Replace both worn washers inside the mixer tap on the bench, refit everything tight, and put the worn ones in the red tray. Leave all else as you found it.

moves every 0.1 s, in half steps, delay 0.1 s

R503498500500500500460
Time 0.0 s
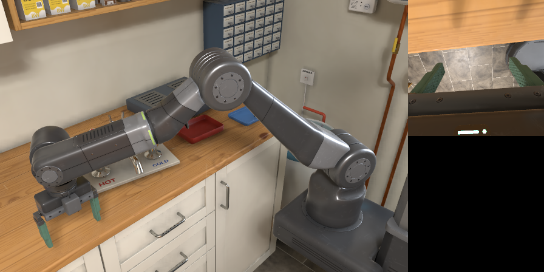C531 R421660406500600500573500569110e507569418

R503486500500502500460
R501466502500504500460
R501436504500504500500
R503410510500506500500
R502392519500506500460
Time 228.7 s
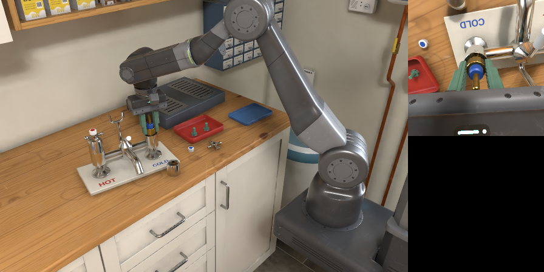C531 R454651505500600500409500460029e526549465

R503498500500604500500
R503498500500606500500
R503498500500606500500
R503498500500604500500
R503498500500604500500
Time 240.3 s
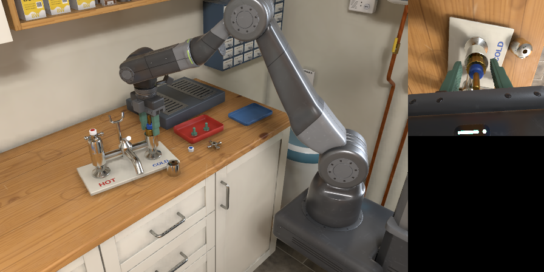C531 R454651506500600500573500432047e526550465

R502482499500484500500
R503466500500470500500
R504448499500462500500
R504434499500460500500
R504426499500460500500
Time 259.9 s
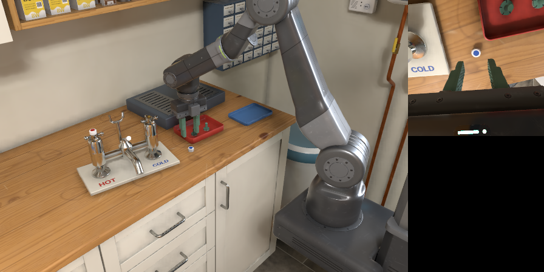C531 R486662517501600500584500554039e538543470

R503514498
hold
hold
hold
R501518502
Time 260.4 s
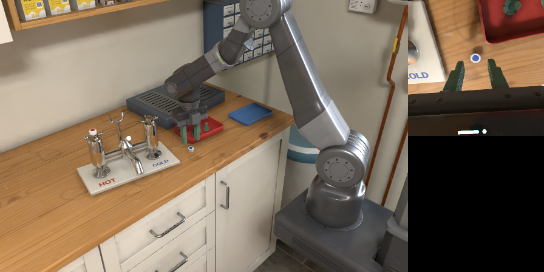C531 R486667517500600500584500554039e536545472

R501538502
R500542500
R502532499
R503516498
hold
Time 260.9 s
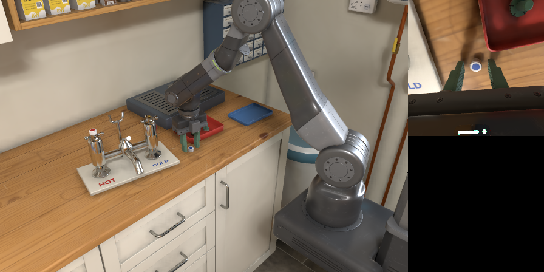C531 R486676517501600500584500554039e532548474

hold
R500498500500500500461
hold
hold
hold
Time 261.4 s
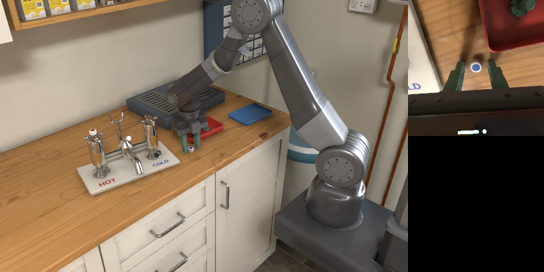C531 R486676517501600500584500554038e531549474

hold
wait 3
R503480500501494502500
R503456500501486502500
R500428497500484500500
R495408496500484500500
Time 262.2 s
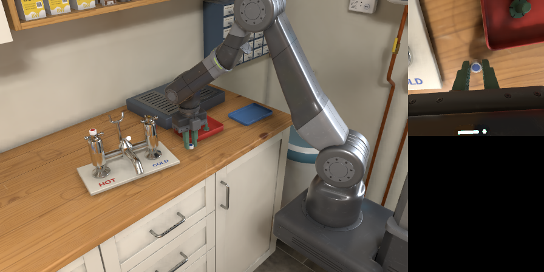C531 R486672517500600500582500558020e534547473

R487396493500486500500
R478394491499486498500
R463400485499484498500
R450410481500484500500
R432426474500484500500
